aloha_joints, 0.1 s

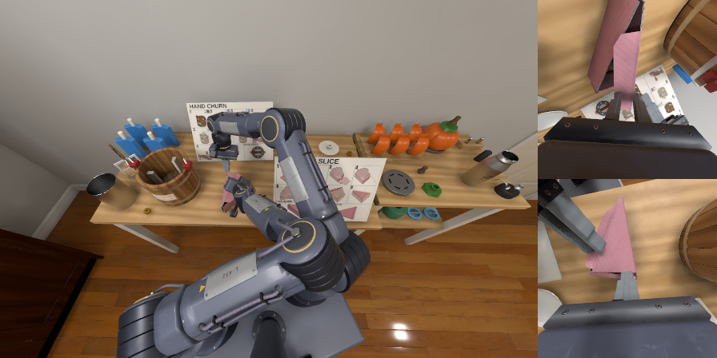R joints -14 67 6 57 -17 72 53, 566 -7 128, -19 10 -98, 44 90 1, 0. L joints -87 88 -57 113 -11 -8 40, 486 -29 125, 78 7 -62, 37 75 55, 21. Torso joints 560. Base. Camera 40 -25 781, 52 -18 -83, -33 -94 0
[-1.524, 1.529, -0.997, 1.981, -0.200, -0.141, 0.690, 0.19, -0.253, 1.177, 0.103, 0.988, -0.289, 1.252, 0.917, 0.00, 0.560, 0.000, 0.000, 0.000]

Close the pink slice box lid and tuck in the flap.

[-1.522, 1.529, -0.996, 1.980, -0.200, -0.142, 0.690, 0.19, -0.261, 1.181, 0.102, 0.991, -0.294, 1.249, 0.915, 0.00, 0.560, 0.000, 0.000, 0.000]
